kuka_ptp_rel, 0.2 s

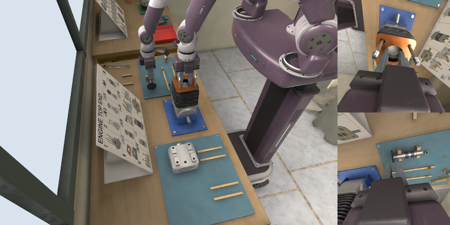R joints 2 64 11 80 0 25 -2, 514 -209 102, 0 0 -100, 1 -100 0, 15. L joints -30 32 27 97 0 23 121, 389 -1 206, 0 0 -100, 100 1 0, 30. Torso joints 822. Base. Camera 587 657 787, -12 -65 -75, -98 21 -2

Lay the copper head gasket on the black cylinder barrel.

L: PTP_REL {A1 -0.01, A2 1.10, A3 0.36, A4 -0.60, A5 -0.02, A6 -0.86, A7 0.03}
L: GRIP(34.9)
